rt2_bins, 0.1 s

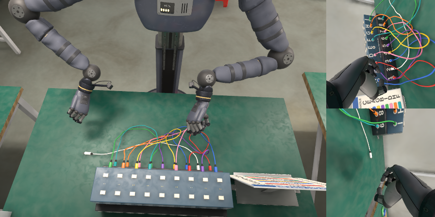R 367 -431 908, 17 -67 -72, 97 24 0, 10, tips 18 30 106, 18 64 107, 6 44 74, -10 40 66, -21 39 60. L 456 131 962, 54 44 -71, -61 80 3, 10, tips 17 -29 106, 18 -65 108, 7 -43 74, -10 -40 66, -21 -39 60. Base. Camera 791 -37 1760, -49 1 -87, -2 100 2

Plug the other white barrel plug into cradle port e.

0 134 130 127 128 128 124 230 128 128 128 128 128 128 128 128 128 128 128 128 128 128 128 123 146 125 126 128 141 229 128 128 128 128 128 128 128 128 128 128 128 128 128 128 128 128 128 128
